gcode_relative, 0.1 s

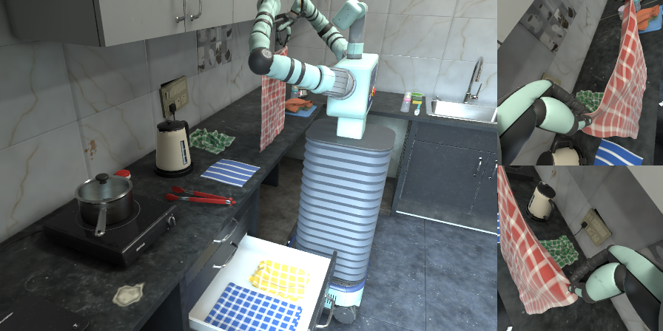R 370 -153 1337, -17 1 -98, 91 38 -16, 0, tips 13 36 103, 18 46 105, 4 45 104. L 372 133 1337, -17 1 -99, -80 59 14, 0, tips 15 -38 103, 18 -46 106, 4 -46 105. Base. Camera -199 1626 1597, 35 -82 -45, -92 -40 2

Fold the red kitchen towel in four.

T1 G91 G1 X-0.1 Y1.8 Z0.2 A-0.2 B0.0 C0.0 S0.0
T2 G91 G1 X-0.2 Y1.8 Z-0.2 A-0.2 B0.0 C0.0 S0.2
M100 (base) 0.2 -9.9 0.0
